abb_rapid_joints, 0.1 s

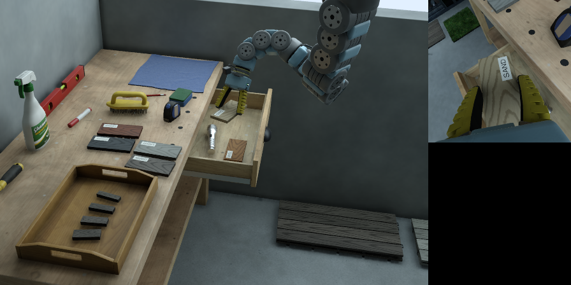R joints 47 6 29 26 100 -38 -79, 410 -271 847, 29 49 -82, 86 -52 0, 69. Torso joints 245. Base. Camera 504 1372 1776, -2 -84 -55, -100 1 3
MoveAbsJ [47.3,6.4,28.8,25.5,99.9,-37.8,-78.9], vmax, fine, tool0;
g_MoveTo 68.5;
Set_torso [245.2];
Set_base [0.0,0.0,0.0];

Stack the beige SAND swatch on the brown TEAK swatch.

MoveAbsJ [40.7,5.8,30.7,22.3,96.8,-38.1,-96.0], vmax, fine, tool0;
g_MoveTo 58.6;
Set_base [0.0,-0.1,0.0];
